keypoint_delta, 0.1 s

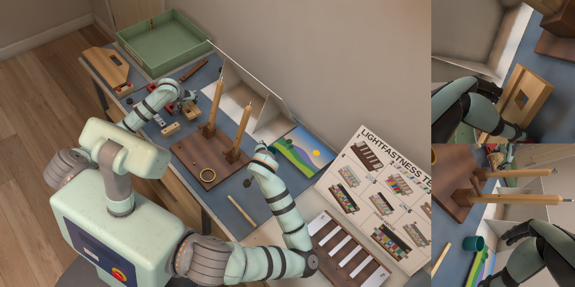R 187 1014 665, 47 86 21, -29 -8 95, 71, tips 12 -2 105, 18 82 106, 3 81 106. L -110 1121 1005, -18 95 26, -85 -2 -52, 54, tips 15 -7 107, 20 -73 107, 2 -73 109. Base. Camera 1192, 1 81 58, 100 -1 0

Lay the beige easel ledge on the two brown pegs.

R461477526478515486459518500t500492499i500507498m500509500 L487469454519499521505503479t500463495i499522498m500517497 B500500500
